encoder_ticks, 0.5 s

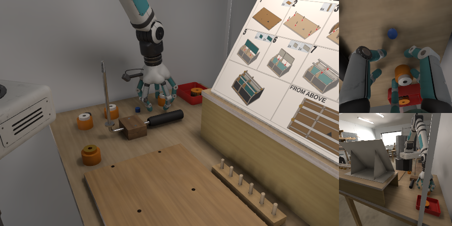R joints 17 45 99 0 29 1, 613 -167 25, 12 -4 -99, 95 -30 12, 77, tips 0 -46 147, 43 -14 146, 29 37 147, -29 37 147, -43 -14 146. Torso joints 672. Base. Camera -266 -483 455, 85 26 -45, 29 -96 0
2240,2559,3178,2046,2373,2058,77,0,-46,147,43,-14,146,29,37,147,-29,37,147,-43,-14,146,672,0,0,2048

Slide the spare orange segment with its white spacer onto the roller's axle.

2234,2468,3225,2042,2399,2067,76,0,-46,147,44,-14,146,25,38,147,-25,38,146,-44,-14,147,672,0,0,2048
